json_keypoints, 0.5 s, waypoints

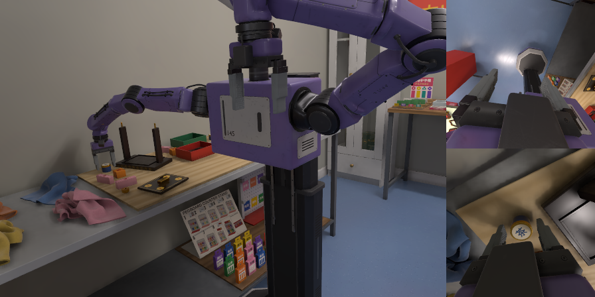R 241 -819 41, 0 -1 -100, -98 22 0, 66. L 350 240 409, 0 0 -100, 0 -100 0, 94. Base. Camera 842 651 510, -66 -70 -28, -71 70 -8
{"right": {"points": [240.8, -818.1, 160.9, 282.6, -828.3, 41.0, 198.7, -809.6, 40.9]}, "left": {"points": [350.0, 240.0, 529.3, 350.1, 183.0, 409.3, 350.1, 297.0, 409.3]}, "base": [0.0, 0.0, 0.000]}

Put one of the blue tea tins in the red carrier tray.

{"right": {"points": [240.8, -818.3, 160.7, 266.2, -824.7, 40.7, 215.2, -813.4, 40.7]}, "left": {"points": [349.9, 239.8, 529.4, 350.0, 182.7, 409.4, 350.0, 296.7, 409.4]}}
